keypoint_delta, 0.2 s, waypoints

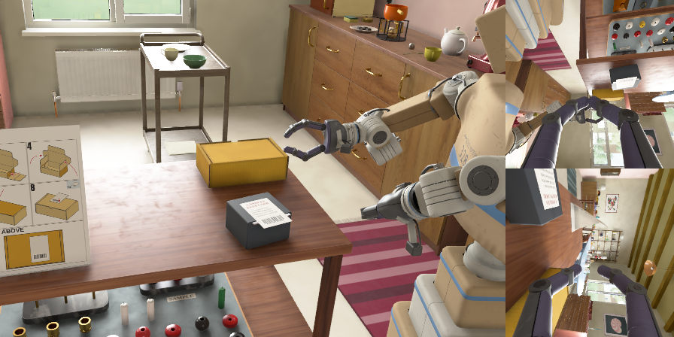R 128 515 1206, -97 9 -23, -9 -100 -2, 24, tips 0 -20 146, 0 20 146. L 272 504 849, -18 64 75, -97 0 -23, 0, tips 0 6 145, 0 -8 146. Base. Camera 1497, 3 44 90, 100 -6 0

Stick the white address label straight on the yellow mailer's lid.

R500500501499499501500499501t500500500i500500500 L500500501t500497499i500504499 B496535490
